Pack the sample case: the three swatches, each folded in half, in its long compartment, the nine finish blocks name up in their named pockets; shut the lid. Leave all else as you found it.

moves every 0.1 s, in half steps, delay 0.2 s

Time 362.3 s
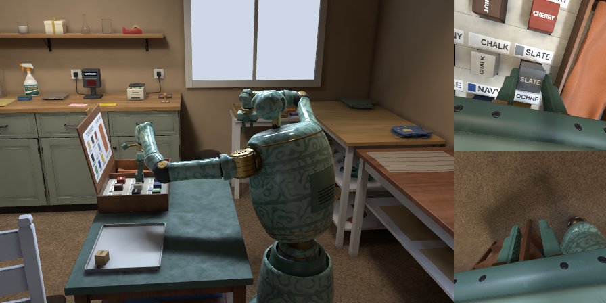C520 R531671803505598517596499473030e601618787 L399690692483598498490500599035e438659631

L499506499
L500508500
L503510500
L501510499
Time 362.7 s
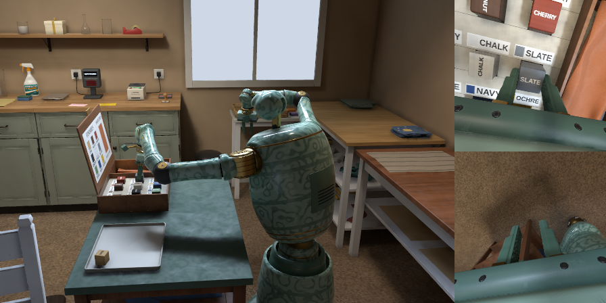C520 R531671803505598517596499473030e601618787 L399691692483598498490500599035e438660631

L501508499
L501506499e501512501
L501508499
L500510500
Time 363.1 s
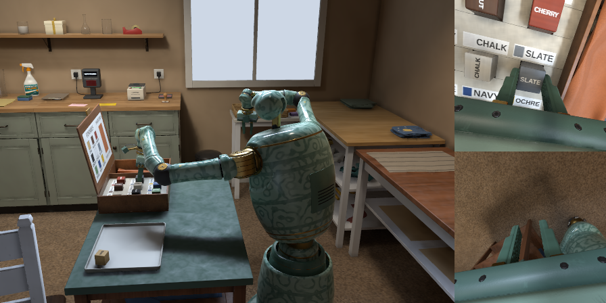C520 R531671803505598517596499473030e601618787 L399694692483598498490500599035e439662631

L500506500
L501498499
hold
hold
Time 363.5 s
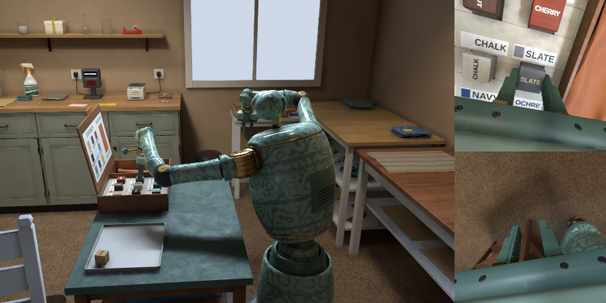C520 R531671803505598517596500473030e601618787 L399695692483598498490500599035e439663631

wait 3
L500498500500500500510
L500498500500500500509
hold
hold
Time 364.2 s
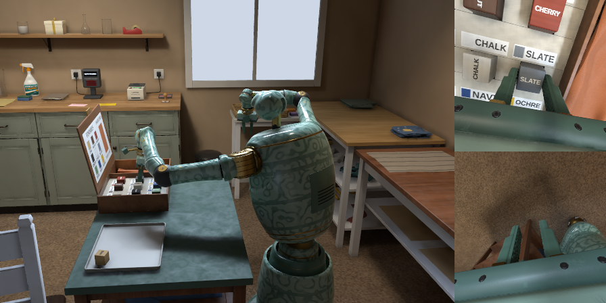C520 R531671803505598517596499473030e601618787 L399695692483598498490500599044e439663631

L501492499
L501472499
L502454490
L500448467
L497452443
